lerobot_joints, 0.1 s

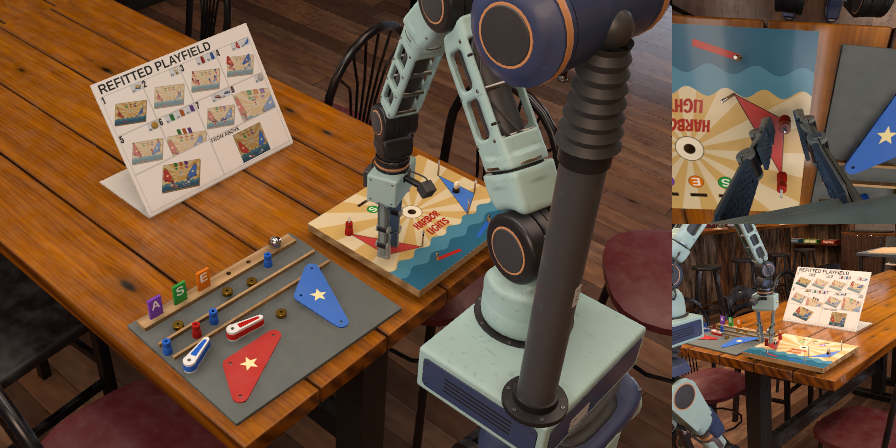R joints 16 34 -4 121 6 25 -43, 417 -139 64, 0 0 -100, -31 95 0, 30. Torso joints 364. Base. Camera -446 907 1154, 55 -57 -61, -72 -69 0
{"j1.pos": 16.0, "j2.pos": 34.2, "j3.pos": -4.4, "j4.pos": 120.6, "j5.pos": 5.7, "j6.pos": 25.3, "j7.pos": -42.8, "grip.pos": 22, "t1.pos": 364.0, "forward.pos": 0.0, "left.pos": 0.0, "turn_left.pos": 0.0}

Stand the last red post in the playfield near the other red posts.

{"j1.pos": 15.9, "j2.pos": 33.7, "j3.pos": -4.4, "j4.pos": 120.7, "j5.pos": 5.6, "j6.pos": 25.7, "j7.pos": -42.7, "grip.pos": 22, "t1.pos": 364.1, "forward.pos": -0.1, "left.pos": 0.1, "turn_left.pos": 0.0}
